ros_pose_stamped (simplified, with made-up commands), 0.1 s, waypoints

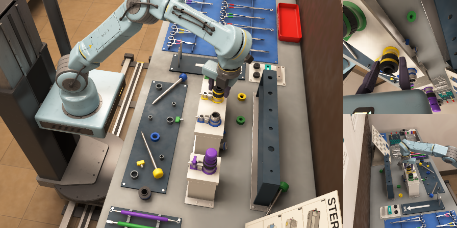R 632 -103 159, 2 0 -100, 91 -40 1, 43. Base. Camera 606 -826 917, -12 62 -77, 98 19 0
pose: {position: {x: 0.6320, y: -0.1031, z: 0.1595}, orientation: {x: 0.838, y: 0.546, z: 0.007, w: 0.004}}
gripper: {position: 0.0434}
base: {forward: 0.0000, left: 0.0000, turn_left: 0.000}

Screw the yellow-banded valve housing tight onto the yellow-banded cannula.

pose: {position: {x: 0.6350, y: -0.0923, z: 0.1595}, orientation: {x: 0.684, y: 0.729, z: 0.004, w: 0.001}}
base: {forward: 0.0000, left: -0.0004, turn_left: 0.000}
